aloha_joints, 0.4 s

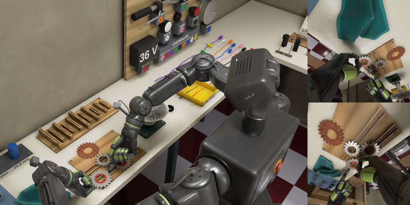R joints 89 15 -104 93 111 -38 158, 428 164 84, -2 98 -20, -13 -20 -97, 0, tips 33 78 95, 28 110 122, 5 41 64, -10 37 59, -22 37 54. L joints 68 71 -77 97 123 -73 109, 425 238 82, -3 -98 -20, 11 -21 97, 0, tips 32 -78 94, 29 -110 121, 5 -40 64, -10 -37 59, -22 -38 55. Torso joints 371. Base. Camera -211 768 1067, 47 -62 -63, -77 -64 5
[1.179, 1.239, -1.339, 1.690, 2.148, -1.272, 1.898, 0.00, 0.032, -0.078, 0.094, 0.029, -0.110, 0.121, 0.005, -0.040, 0.064, -0.010, -0.037, 0.059, -0.022, -0.038, 0.055, 1.557, 0.259, -1.815, 1.618, 1.931, -0.658, 2.762, 0.00, 0.033, 0.078, 0.095, 0.028, 0.110, 0.122, 0.005, 0.041, 0.064, -0.010, 0.037, 0.059, -0.022, 0.037, 0.054, 0.371, 0.000, 0.000, 0.000]

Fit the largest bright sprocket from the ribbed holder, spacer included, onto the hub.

[1.175, 1.230, -1.340, 1.698, 2.141, -1.259, 1.910, 0.00, 0.032, -0.078, 0.094, 0.029, -0.109, 0.122, 0.005, -0.040, 0.064, -0.010, -0.038, 0.059, -0.022, -0.037, 0.055, 1.551, 0.239, -1.815, 1.601, 1.926, -0.656, 2.766, 0.00, 0.033, 0.078, 0.094, 0.029, 0.111, 0.121, 0.005, 0.040, 0.064, -0.010, 0.037, 0.060, -0.022, 0.038, 0.054, 0.371, 0.000, 0.000, 0.000]
